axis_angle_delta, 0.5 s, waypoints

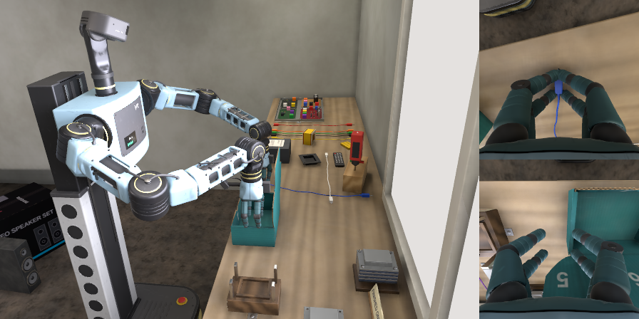R 517 -131 121, 0 0 -100, -1 100 0, 38, tips 19 -27 131, 19 27 131, -19 27 131, -19 -27 131. L 491 289 17, 0 0 -100, 21 98 0, 0, tips 19 4 129, 19 -6 129, -19 -12 131, -19 10 131. Base. Camera 686 -1113 776, -18 89 -42, 98 17 -6

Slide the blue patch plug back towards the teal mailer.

right position: 0.0 0.0 0.0; rotation: 0.84 -0.54 -0.04 0.1; gripper: 3.8; thumb: 0.0 0.0 0.0; index: 0.0 0.0 0.0; middle: 0.0 0.0 0.0; ring: 0.0 0.0 0.0
left position: 0.1 -5.4 1.2; rotation: -0.02 0.03 1.00 1.4; thumb: 0.0 -0.2 0.0; index: 0.0 0.2 -0.1; middle: 0.0 0.8 -0.3; ring: 0.0 -0.8 -0.3
base: 0.0 0.0 0.0
